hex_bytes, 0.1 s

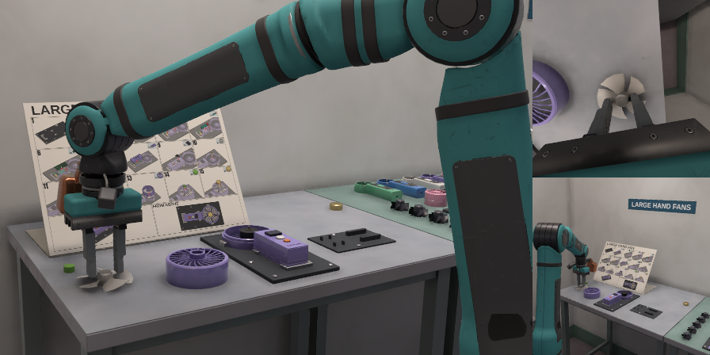R -250 347 945, 0 100 0, -85 0 -53, 33. Camera 373, 0 20 98, 100 -2 0

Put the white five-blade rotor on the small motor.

80280C806803809800DEB
